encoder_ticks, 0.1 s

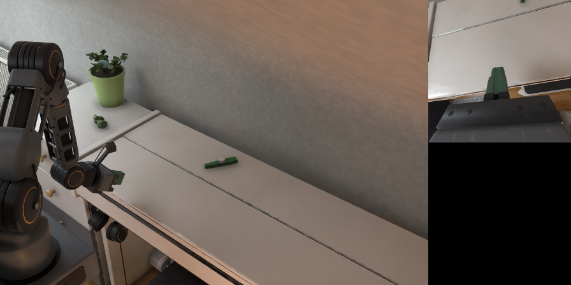R joints -32 44 137 -146 56 1, 443 139 847, 82 -3 -57, -4 -100 0, 0. Torso joints 526. Camera -235 -812 1761, 63 53 -57, 64 -76 0
1679,2544,3611,392,2684,2057,0,526

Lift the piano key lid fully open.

1607,2619,3628,402,2757,2122,1,526
